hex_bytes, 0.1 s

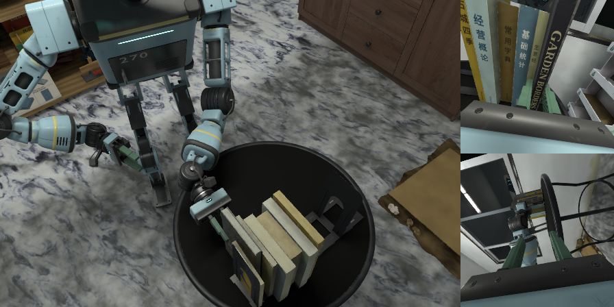R -346 1035 750, 80 0 -60, -1 100 -1, 50. L -32 976 458, 56 18 -81, -82 0 -57, 20. Base. Camera 1100, -2 80 60, 100 3 0

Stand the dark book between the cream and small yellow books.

8008008008008008008C280E80684D800800800FFF800800800
